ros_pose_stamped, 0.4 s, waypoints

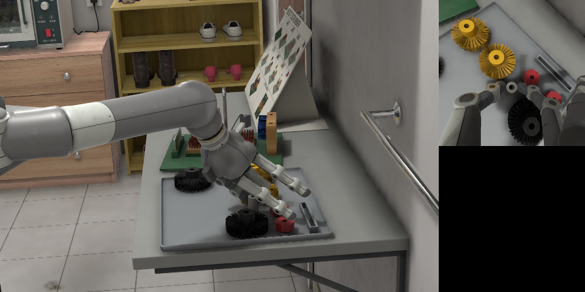R 631 158 49, 23 45 -86, 94 -35 7, 20, tips 0 -24 176, 30 125 157, 0 20 178, -30 125 157. Camera 1124 -1166 690, -37 86 -35, 93 37 -5
pose: {position: {x: 0.6308, y: 0.1580, z: 0.0485}, orientation: {x: -0.787, y: -0.558, z: -0.234, w: 0.123}}
gripper: {position: 0.0204}
thumb: {thumb_x: 0.0000, thumb_y: -0.0236, thumb_z: 0.1756}
index: {index_x: 0.0303, index_y: 0.1247, index_z: 0.1569}
middle: {middle_x: 0.0000, middle_y: 0.0201, middle_z: 0.1782}
ring: {ring_x: -0.0303, ring_y: 0.1246, ring_z: 0.1566}

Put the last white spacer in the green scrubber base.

pose: {position: {x: 0.6309, y: 0.1580, z: 0.0486}, orientation: {x: -0.787, y: -0.558, z: -0.234, w: 0.123}}
gripper: {position: 0.0016}
thumb: {thumb_x: 0.0000, thumb_y: -0.0152, thumb_z: 0.1734}
index: {index_x: 0.0303, index_y: 0.1197, index_z: 0.1609}
middle: {middle_x: 0.0000, middle_y: 0.0061, middle_z: 0.1737}
ring: {ring_x: -0.0303, ring_y: 0.1206, ring_z: 0.1606}
